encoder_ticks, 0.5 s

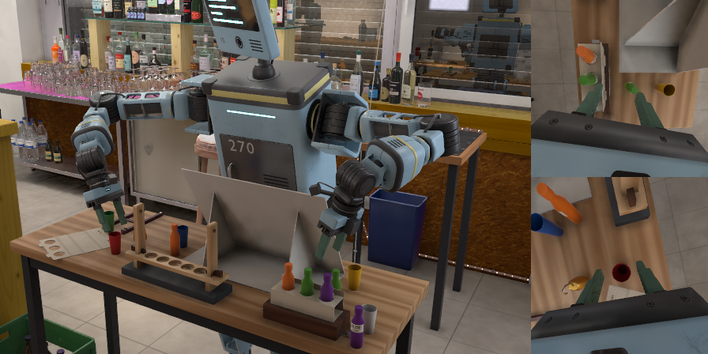R joints 101 68 -105 108 102 -58 -56, 421 -302 97, 1 39 -92, 100 -3 0, 58. L joints 129 76 -124 105 -69 74 100, 402 393 176, -6 -30 -95, -97 22 -1, 58. Torso joints 485. Base. Camera 1643 918 791, -83 -47 -31, -50 87 1
3197,2827,848,3274,3212,1392,1409,58,3520,2910,638,3247,1260,2892,3189,58,485,0,0,2048

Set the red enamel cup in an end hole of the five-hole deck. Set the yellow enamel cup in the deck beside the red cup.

3197,2827,848,3274,3212,1392,1409,58,3475,3162,639,3454,1095,2932,3158,58,485,0,0,2048
